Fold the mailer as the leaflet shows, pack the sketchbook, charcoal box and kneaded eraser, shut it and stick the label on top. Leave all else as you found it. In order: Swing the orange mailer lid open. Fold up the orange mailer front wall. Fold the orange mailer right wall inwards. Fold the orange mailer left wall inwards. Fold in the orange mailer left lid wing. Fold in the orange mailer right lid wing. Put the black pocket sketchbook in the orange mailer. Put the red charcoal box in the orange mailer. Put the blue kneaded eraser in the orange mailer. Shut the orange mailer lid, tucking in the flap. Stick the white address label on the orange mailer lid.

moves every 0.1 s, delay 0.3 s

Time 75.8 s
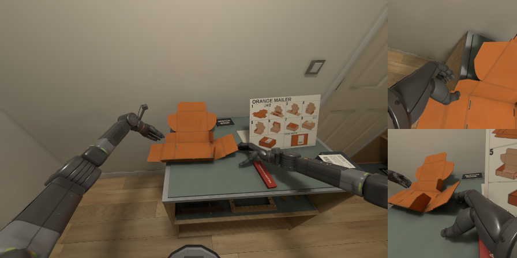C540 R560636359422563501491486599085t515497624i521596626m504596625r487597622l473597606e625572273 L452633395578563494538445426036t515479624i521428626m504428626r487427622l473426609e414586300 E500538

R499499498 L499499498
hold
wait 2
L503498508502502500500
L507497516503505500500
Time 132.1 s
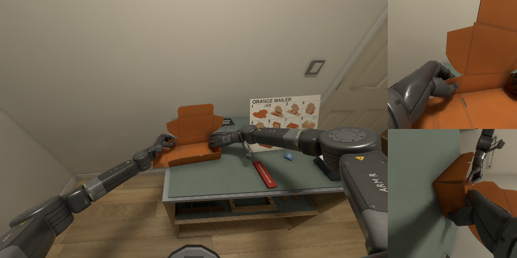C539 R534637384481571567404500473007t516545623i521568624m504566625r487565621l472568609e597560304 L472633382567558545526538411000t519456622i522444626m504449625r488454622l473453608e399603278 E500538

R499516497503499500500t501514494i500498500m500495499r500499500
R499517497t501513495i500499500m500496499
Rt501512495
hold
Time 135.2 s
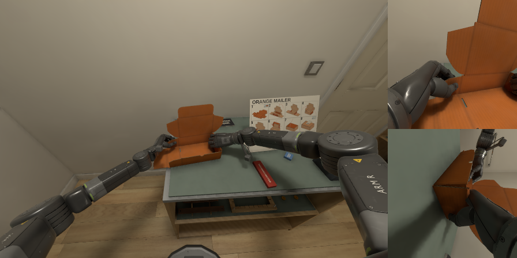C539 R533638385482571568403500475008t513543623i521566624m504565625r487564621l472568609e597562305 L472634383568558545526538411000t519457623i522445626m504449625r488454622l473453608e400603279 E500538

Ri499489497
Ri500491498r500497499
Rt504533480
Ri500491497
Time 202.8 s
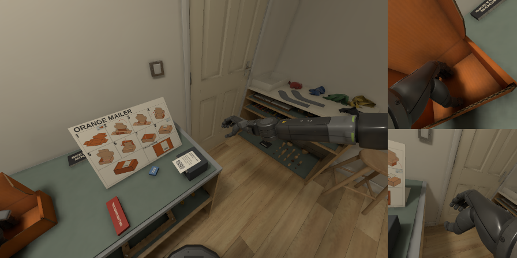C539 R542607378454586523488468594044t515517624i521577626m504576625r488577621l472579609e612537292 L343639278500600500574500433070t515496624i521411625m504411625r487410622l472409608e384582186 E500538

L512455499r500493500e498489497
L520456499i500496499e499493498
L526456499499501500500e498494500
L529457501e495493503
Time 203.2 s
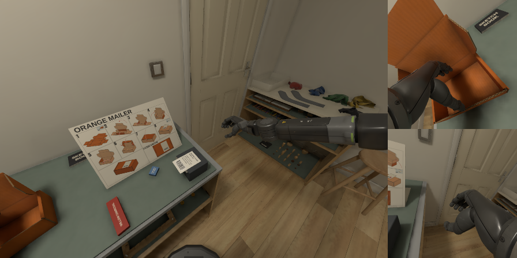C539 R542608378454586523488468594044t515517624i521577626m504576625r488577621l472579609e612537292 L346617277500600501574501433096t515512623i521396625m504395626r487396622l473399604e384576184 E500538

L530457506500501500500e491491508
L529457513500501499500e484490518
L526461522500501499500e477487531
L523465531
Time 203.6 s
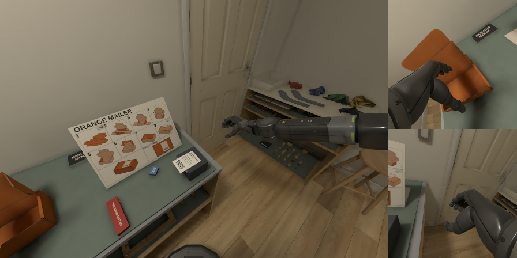C539 R542608378454586523488468594044t515517624i521577626m504576625r488577621l472579609e612537292 L358598277499600500573501432096t515512623i521396625m504394626r487393622l473399604e382573185 E500538

L517472540499501500500
L510479547
L504487550500501500500
L498491551
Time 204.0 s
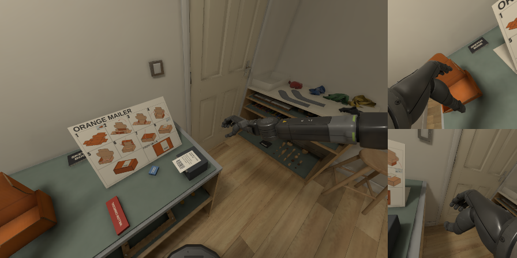C540 R542607377454586523488468594044t515517624i521577626m504576625r488577621l472579609e612537292 L366584287500600500572500431096t515512623i521396625m504394626r487393622l473399604e374568195 E500538

L494496551500501500500
L491499551500502500500
L487502549
L484504549
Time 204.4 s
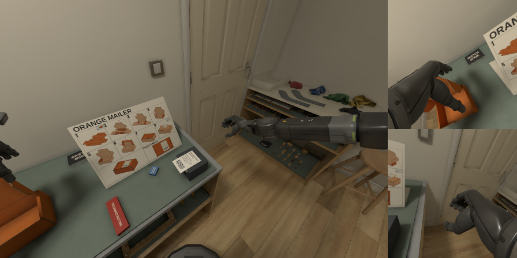C540 R542607377454586523488468594044t515517624i521577626m504576625r488577621l472579609e612536292 L366579311500600499571499430096t515512623i521396625m504394626r487393622l473399604e364556222 E500538

L482506547501501501500
L481508546e504489536
Re499500500 L479511545501501501500e506488535
L478514542
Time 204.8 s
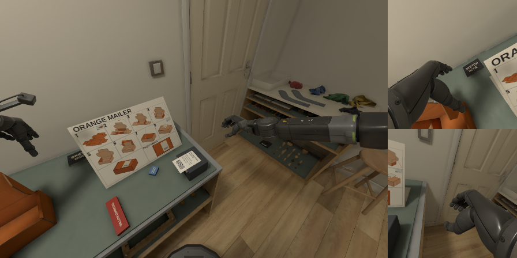C540 R542607377454586523488469594044t515517624i521577626m504576625r488577621l472579609e612536291 L360581333501600499570499429096t515512623i521396625m504394626r487393622l473399604e364551240 E500538

L476518540501501501500
L476523538
L476531529501501501500
L478538521
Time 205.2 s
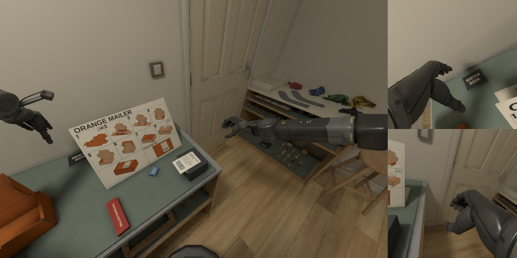C539 R542608378454586523488469594044t515517624i521577626m504576625r488577621l472579609e612537292 L350589353501600499569499428096t515512623i521396625m504394626r487393622l473399604e368548256 E500538

L485544513502501501500e507510516
L493548508
L500549503501501500500
L505549500
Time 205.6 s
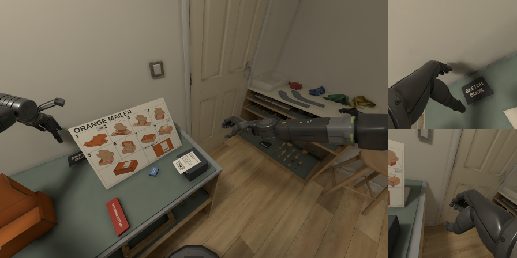C539 R542608378454586523488469594044t515517624i521577626m504576625r488577621l472579609e612537291 L342603363500600499568499427096t515512623i521396625m504394626r487393622l473399604e371551266 E500538

L507540499
L509532499
L510527500500501501500
L510525500e504508507
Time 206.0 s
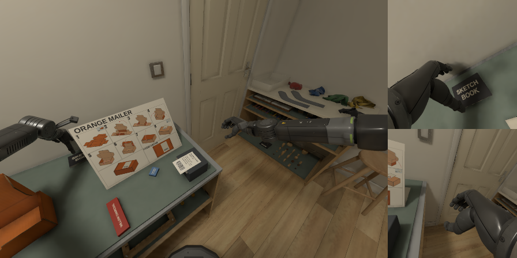C539 R542609378454586523488469594044t515517624i521577626m504576625r488577621l472579609e612538291 L343627365501600500567499426096t515512623i521396625m504394626r487393622l473399604e374559271 E500538

L506515500e503503505
hold
hold
hold
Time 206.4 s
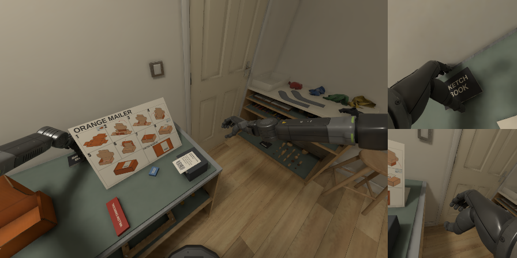C540 R542608377454586523488469594044t515517624i521577626m504576625r488577621l472579609e612537291 L346636365500600499566500425096t515512623i521396625m504394626r487393622l473399604e376561273 E500538

hold
hold
L501498498
hold
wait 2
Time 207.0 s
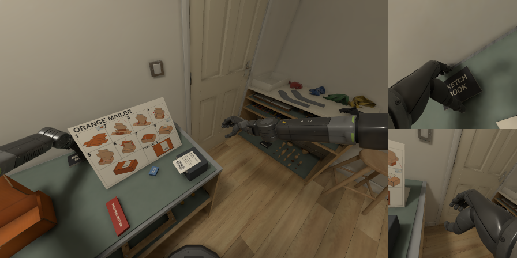C540 R542608377454586523488469594044t515517624i521577626m504576625r488577621l472579609e612537291 L347636365500600500566500425096t515512623i521396625m504394626r487393622l473399604e376561273 E500538

L501499499
L501502499
L501504498
L501504498
L501504498
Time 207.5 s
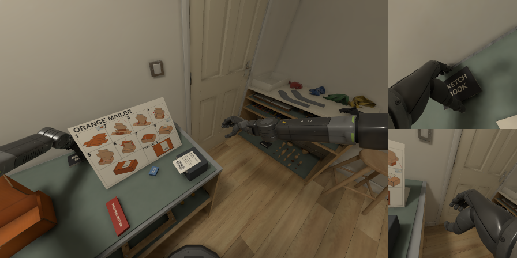C540 R542608377454586523488469594044t515517624i521577626m504576625r488577621l472579609e612537291 L346637365500600500566500425096t515512623i521396625m504394626r487393622l473399604e376562273 E500538

L501504499
L501504499
L501503499
L501502499
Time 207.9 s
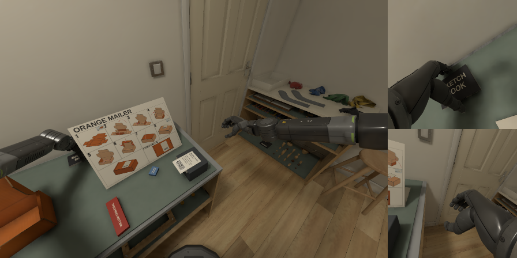C540 R542608377454586523488469594044t515517624i521577626m504576625r488577621l472579609e612537291 L346640364500600500566500425096t515512623i521396625m504394626r487393622l473399604e376563273 E500538

L501502500
L501503500
L501498499m501499500
Lm501498500
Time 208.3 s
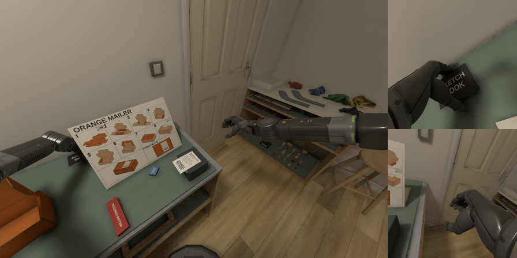C540 R542608377454586523488469594044t515517624i521577626m504576625r488577621l472579609e612537291 L346641365500600500566500425096t515512623i521396625m503395625r487393622l473399604e376564274 E500538

hold
hold
hold
hold
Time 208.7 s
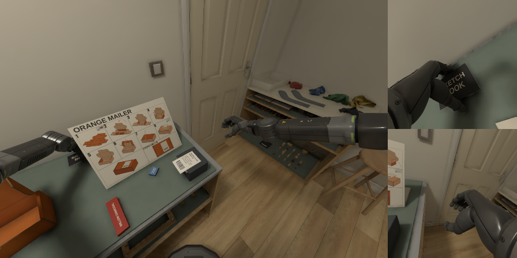C540 R542608378454586523488469594044t515517624i521577626m504576625r488577621l472579609e612537291 L346641365500600500566500425096t515512623i521396625m504394625r487393622l473399604e376564274 E500538

L502499499501500501500t500492502i500503501m500504500r500503500l499504502
L502499499502500501500t500486502i500509501m500509500r500509500l499509504
L502499498t500485501i500511500m500512500r500511500l499505503
Lt500490500m500512500r500511500l500504502
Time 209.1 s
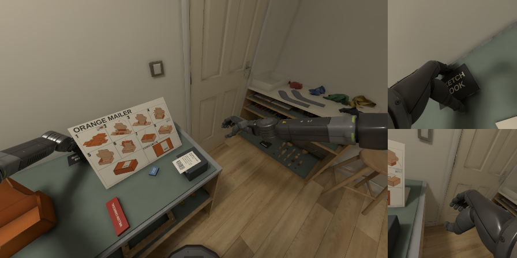C540 R542608377454586523488469594044t515517624i521577626m504576625r488577621l472579609e612537291 L346641365499600500566501425096t515511623i521397625m504394625r487394622l473401605e376563274 E500538

Lt500498500i500495498m499500500r500502500l500495498
Lt500486502i500499501m500500501r500501500
Lt500473501i499507503m500503500
Lt501470500i499512503m500506500r500504500
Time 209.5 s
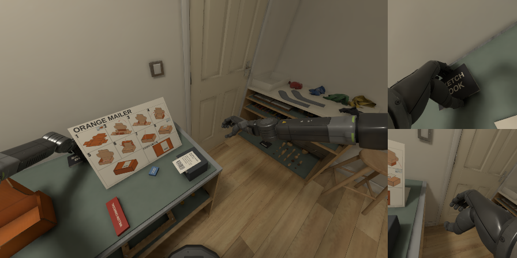C540 R542608377454586523488469594044t515517624i521577626m504576625r488577621l472579609e612537291 L347641364499600501566502425083t515502624i521404625m504405625r487405622l473408608e376563273 E500538

Lt501471498i499512502m500510499
Lt500473498i500513502r501506501l500501501
hold
Lm501509500
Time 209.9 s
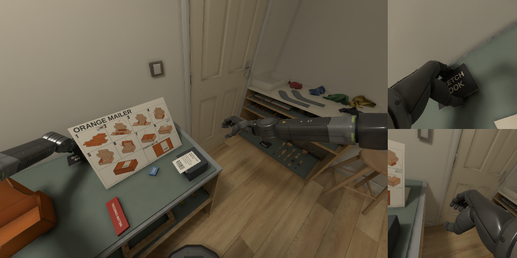C540 R542608378454586523488469594044t515517624i521577626m504576625r488577621l472579609e612537291 L347641364499600501566501425080t516498625i521402627m504403625r487403621l473403606e375563273 E500538

Lt500472499r501504500
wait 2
L500496500
L500492499
L500485499
L500476499
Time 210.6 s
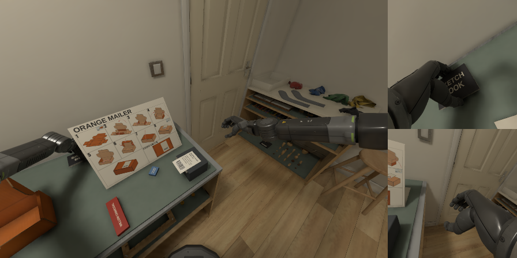C540 R542608377454586523488469594044t515517624i521577626m504576625r488577621l472579609e612537291 L347641364499600501566501425080t516498625i521403627m504404625r488404622l473405607e376563273 E500538

L495461500t499472499r500505501
L490450500500499500500
L489446499
L493446498500499500500
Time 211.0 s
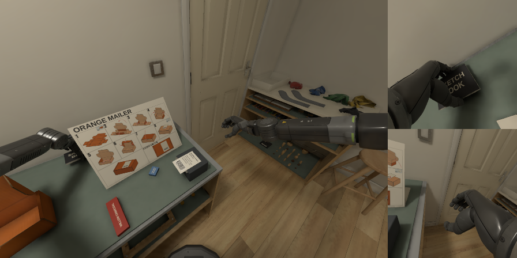C540 R542608377454586523488469594044t515517624i521577626m504576625r488577621l472579609e612537291 L346634364499600501566501425080t516498625i521403627m504404625r488404622l473405607e375561271 E500538

L498447495e496481491
L503446491500499501500
L510451484
L518457478500499500500
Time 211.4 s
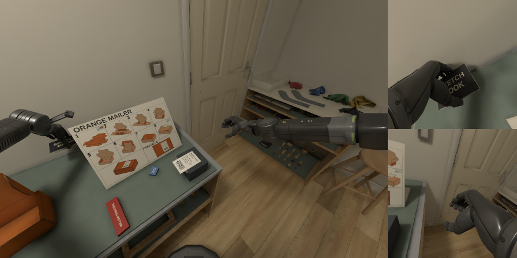C540 R542608377454586523488469594044t515517624i521577626m504576625r488577621l472579609e612537291 L342609364499600501568502426080t515498625i521403627m504404625r487404622l473405607e372553267 E500538

L522463470
L524470463
L525477458500499500500
L525482455
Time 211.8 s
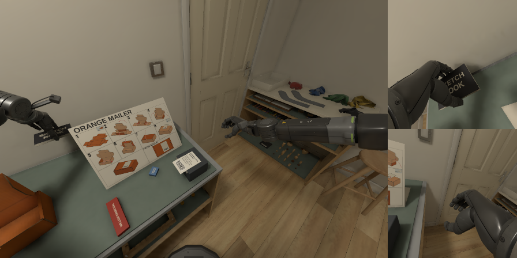C539 R542608378454586523488469594044t515517624i521577626m504576625r488577621l472579609e612537291 L348590355498600502569502427080t515498625i521403627m504404625r487404622l473405607e368549257 E500538

L523487453499499499500
L522489452499499499500
L520491451
L518494450499499499500e500513461
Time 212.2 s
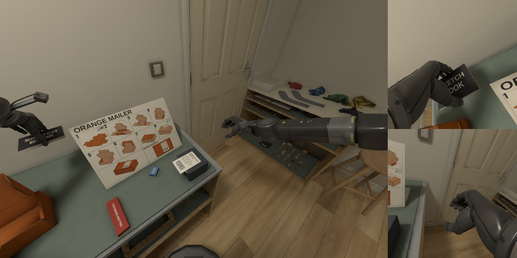C539 R542608378454586523488469594044t515517624i521577626m504576625r488577621l472579609e612537292 L357583339498600502569503428080t515498625i521403627m504404625r487404622l473405607e365550245 E500538

L516496449e503516461
L514498448e506518459
L510500448500499500500e509518458
L506505448e513519454
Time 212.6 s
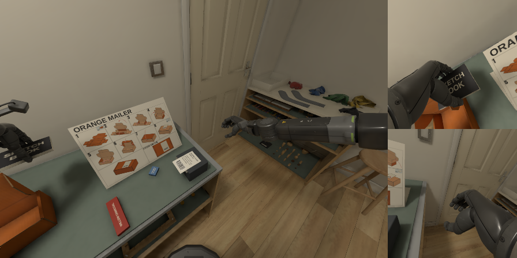C540 R542607377454586523488469594044t515517624i521577626m504576625r488577621l472579609e612537291 L366579315498600502571502429080t515498625i521403627m504404625r487404622l473405607e364555223 E500538

L500511449499499499500e517522452
L494517452e523521450
L487524459499499500500e526520453
L482530467i499511502e528518457
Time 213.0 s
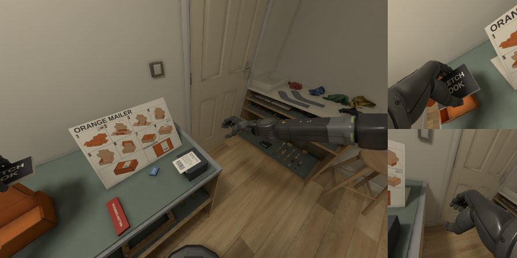C539 R542607378454586523488468594044t515517624i521577626m504576625r488577621l472579609e612537292 L368582293498600502572503430080t515498625i521403627m504404625r487404622l473405607e370564203 E500538

L477537476499499500500e524514469
L474539486e518509479
L472542494500499500500e512509488
L472542499500499500500e506508496
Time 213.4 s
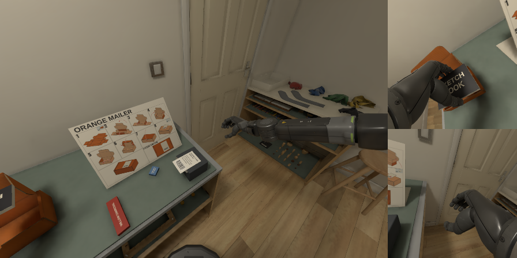C539 R542608378454586523488468594044t515517624i521577626m504576625r488577621l472579609e612538292 L361593279498600502573502431080t515498625i521403627m504403625r487403622l473405607e379572189 E500538

L473541503500499500500e501508502
L475541506
L485540505500499501500
L496539503e502510503
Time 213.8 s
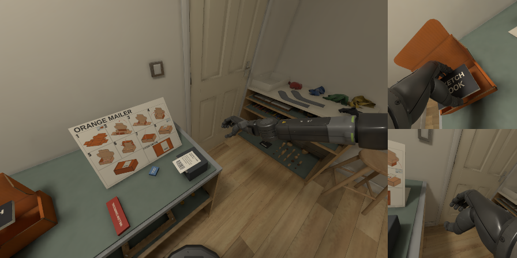C539 R542608378454586523488468594044t515517624i521577626m504576625r488577621l472579609e612537292 L348614276499600501573501432080t515498625i521402627m504403625r487403622l473405607e384576183 E500538

L501537502e504513502
L502535501e503511502
L501526500e501505501
L501513500e499499501
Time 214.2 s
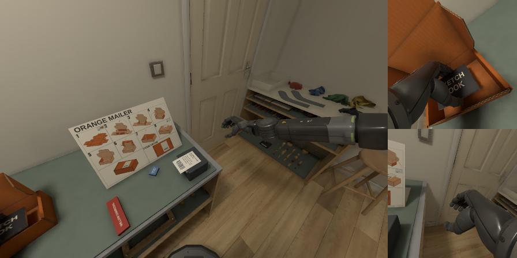C539 R542608378454586523488468594044t515517624i521577626m504576625r488577621l472579609e612537292 L344632278499600501574502433080t515498625i521402627m504403625r487403622l473405607e385580185 E500538

L501504500e499498500
Le499498500
hold
hold
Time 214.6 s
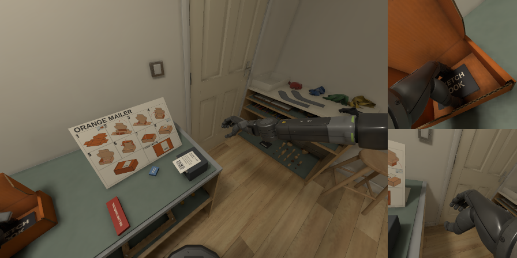C539 R542608378454586523488468594044t515517624i521577626m504576625r488577621l472579609e612537292 L344640277498600501574502433080t515498625i521402627m504403625r487403622l473405607e385581185 E500538

hold
hold
L501499501
L501499502
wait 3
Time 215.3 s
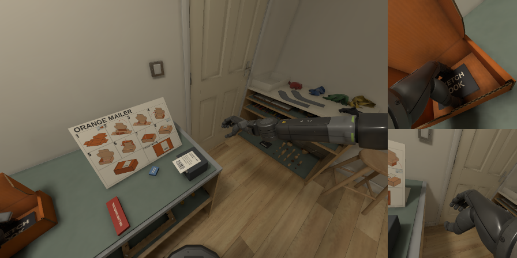C539 R542608378454586523488468594044t515517624i521577626m504576625r488577621l472579609e612537292 L344640278499600501574502433080t515498625i521402627m504403625r487403622l473405607e384581186 E500538

L500499500t500486500i500505501m500505500r500502500
Lt500499500i500501500m500501500r500500501
Lt500501500i500499500m500499500r500499500l500499500
L501499501t500501500i500499500m500498500r500498500l500498499
Lt500501501i500498500m500497500r500498500l500498499
Lt500502501r500497500l500497499
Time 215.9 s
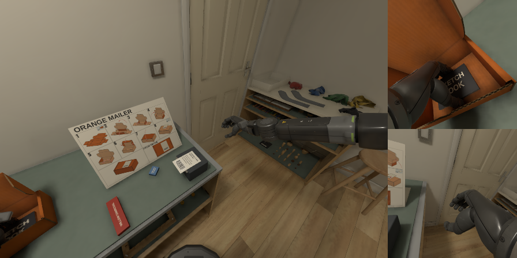C539 R542608378454586523488468594044t515517624i521577626m504576625r488577621l472579609e612537292 L343640278499600501574502433083t515500625i521402626m504403625r487403622l473404607e384580186 E500538

hold
hold
hold
Lt500500499
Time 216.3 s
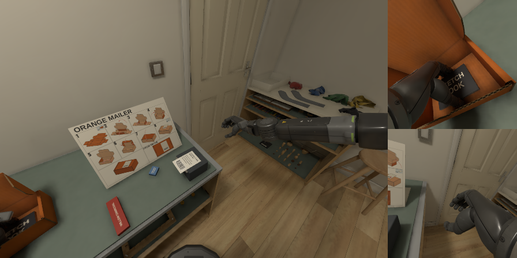C539 R542608378454586523488468594044t515517624i521577626m504576625r488577621l472579609e612537292 L343640278498600501574502433087t515502626i521401626m504400625r487399622l473402606e384581186 E500538

hold
Lt500500499i500498499
L501495500
L501486500i500497499
L501477500i500497499
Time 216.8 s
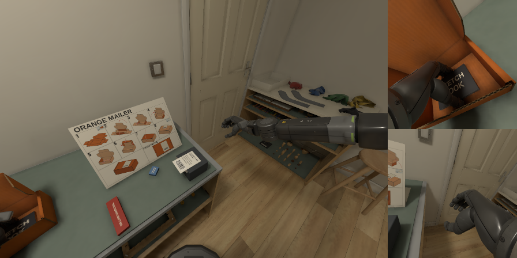C539 R542608378454586523488468594044t515517624i521577626m504576625r488577621l472579609e612537292 L344640278498600501574502433087t515502625i521401626m504400625r487399622l473401605e384581186 E500538

L501470500t500504500i500495499m500498500r500499500l500499499e499492497
L501467501t500505500i500495499l500496498e499494498
L501466501
L508470502500504499500t500502500i500499500l500499499
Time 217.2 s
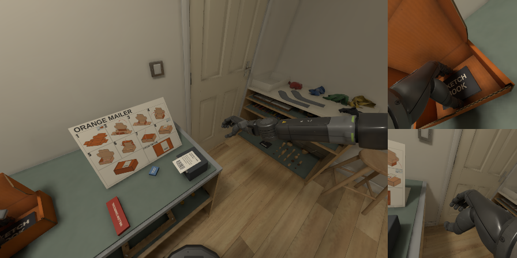C539 R542608378454586523488468594044t515517624i521577626m504576625r488577621l472579609e612537292 L344633278498600501574502433087t515502625i521402627m504400625r487399622l473401605e384578185 E500538

L520479505500512499500l500501500
L529488507500517499500e502494495
L533494506500518498500l499500500e503496495
L534497505500518498500e503496495
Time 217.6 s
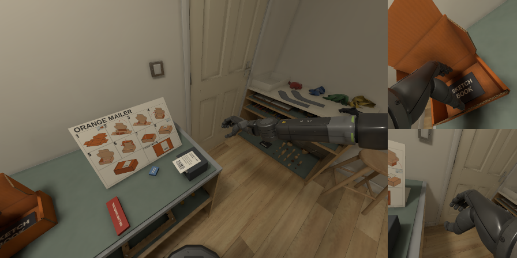C539 R542608378454586523488468594044t515517624i521577626m504576625r488577621l472579609e612537292 L346620278499600501571502430095t515508624i521398626m504398625r487398622l473399604e383574183 E500538

L534499504500518498500e503497495
L534500504499518498500e501496497
L534500504499518498500e500497499
L534501505500518498500e499497500
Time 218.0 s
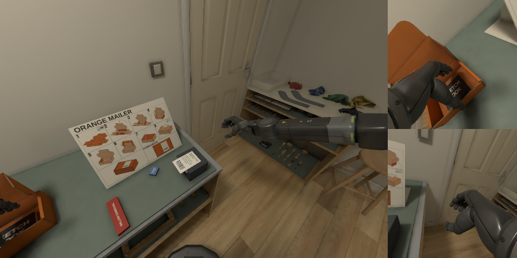C539 R542608378454586523488468594044t515517624i521577626m504576625r488577621l472579609e612537292 L358618280501600501552500415095t515508624i521398625m504398625r487398622l472399603e384573182 E500538

L533503504500518498500e498496502
L533504504500519498500e497497503
L534504505500518498500e495497506
L534505505500518498500e494498507
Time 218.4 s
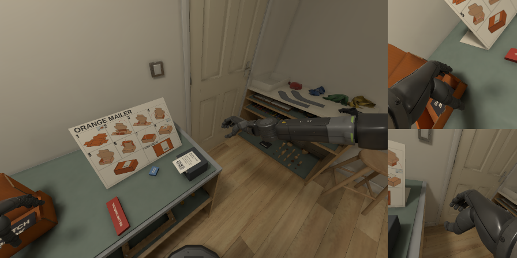C539 R542608378454586523488468594044t515517624i521577626m504576625r488577621l472579609e612537292 L375619282504600500524499403095t515508624i521398625m504398625r487398622l472399604e384571181 E500538

L533504505500518498500e493498508
L533505505499518498500e491499511
L533506506499518498500
L533507506500518498500
